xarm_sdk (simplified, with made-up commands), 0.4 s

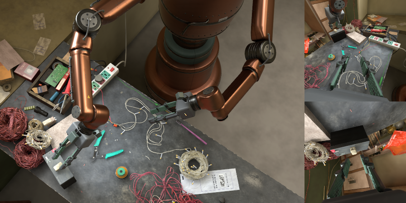R 737 -732 156, 38 -66 -65, 87 50 0, 42. L 613 -328 179, -8 -83 -55, -90 30 -32, 42. Camera 1213 -481 1686, -40 9 -91, 17 99 3
right.set_servo_cartesian([736.7, -732.2, 155.8, 179.6, 49.8, 119.8])
right.set_gripper_position(257)
left.set_servo_cartesian([613.0, -327.9, 178.8, -149.6, -50.2, -133.0])
left.set_gripper_position(256)

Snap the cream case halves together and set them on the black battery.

right.set_servo_cartesian([718.1, -700.0, 226.1, 179.6, 49.7, 119.7])
left.set_servo_cartesian([612.6, -327.9, 179.0, -149.6, -50.1, -133.1])
